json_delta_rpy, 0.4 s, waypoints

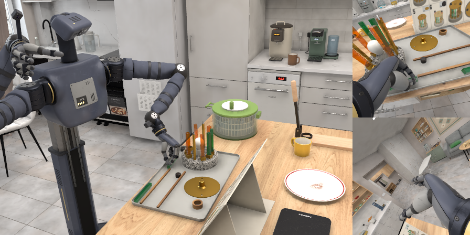R 517 -381 647, 95 29 -13, 30 -95 5, 96, tips 15 -12 123, 21 106 124, 4 106 125, -13 107 122, -28 104 102. L 450 161 30, 16 -38 -91, -93 -37 -1, 0, tips 16 -39 123, 17 -53 124, 6 -44 69, -10 -40 61, -21 -40 55. Camera 1409 -892 866, -60 70 -40, 77 63 -6

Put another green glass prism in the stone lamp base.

{"right": {"position": {"x": 0.6, "y": 0.5, "z": -0.1}}, "left": {"position": {"x": 2.9, "y": 7.1, "z": -1.8}, "rotation": {"roll": 0.0, "pitch": 0.0, "yaw": 2.0}, "grip": 0.01, "thumb": {"thumb_x": 0.2, "thumb_y": -6.0, "thumb_z": -2.1}, "index": {"index_x": 1.2, "index_y": 5.3, "index_z": -2.1}, "middle": {"middle_x": 0.1, "middle_y": -0.6, "middle_z": -5.6}, "ring": {"ring_x": 0.1, "ring_y": -1.6, "ring_z": -4.4}, "little": {"little_x": -0.5, "little_y": -1.2, "little_z": -3.3}}}
